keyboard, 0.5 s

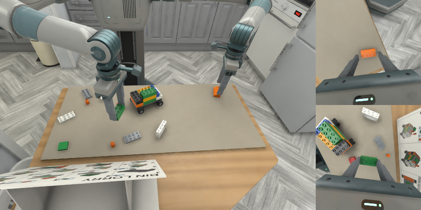R -129 496 416, 0 100 -1, -28 -1 -96, 62. L 328 539 623, 0 100 0, 24 0 97, 76. Base. Camera 594, 4 74 67, 100 -5 0

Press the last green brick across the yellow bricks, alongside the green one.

R> d66 r36 w95 e30 x10
